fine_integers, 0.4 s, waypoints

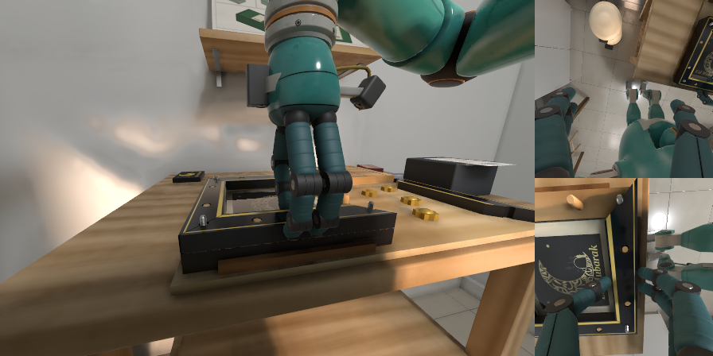R 330 -125 853, 0 0 -100, -99 17 0, 36, tips 0 -26 144, 12 27 146, -12 28 146. L 359 192 1070, 0 0 -100, 0 -100 0, 126, tips 0 75 145, 12 -74 147, -12 -74 147. Base. Camera 178 -35 927, 91 -36 -22, -37 -93 0
33034,-12513,85257,20228,-23991,-37,3646,0,-2609,14380,1152,2742,14610,-1151,2750,14611,35930,19193,106954,31415,3,2,12610,0,7514,14544,1152,-7403,14656,-1151,-7403,14656,0,0,0

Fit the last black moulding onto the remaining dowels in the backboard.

34055,-17877,88047,17150,-26295,-34,3980,0,-2911,14480,1152,2770,14603,-1152,2779,14605,35931,19136,106908,31415,10,1,12610,0,7514,14544,1151,-7403,14656,-1152,-7403,14656,-43,1,-1
